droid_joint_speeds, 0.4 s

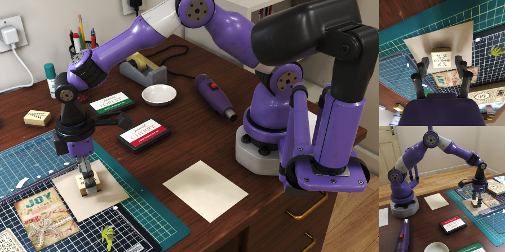R joints -21 42 82 0 56 -9, 368 139 34, -1 0 -100, -49 87 0, 56. Camera 109 714 600, 7 -80 -60, -100 -8 -1

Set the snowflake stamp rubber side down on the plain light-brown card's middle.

[0.00, -0.17, -0.08, 0.00, 0.26, 0.00, 0.00]
